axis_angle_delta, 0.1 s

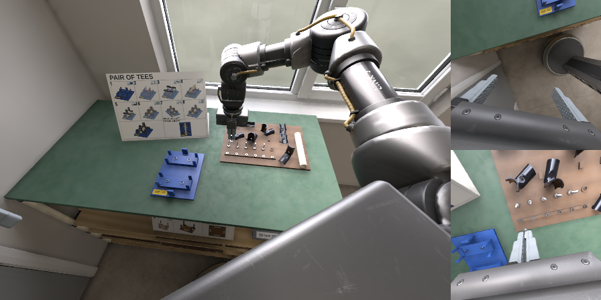R 555 -266 134, 0 0 -100, -53 -85 0, 4. L 420 290 333, 0 0 -100, -87 -50 0, 110. Base. Camera 119 -33 646, 57 -27 -77, -43 -90 0

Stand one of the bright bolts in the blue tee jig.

right position: 1.9 6.5 -0.6; rotation: 0.69 -0.72 0.09 0.2; gripper: 0.0
left position: 0.0 0.0 0.0; rotation: -0.98 0.22 0.02 0.1
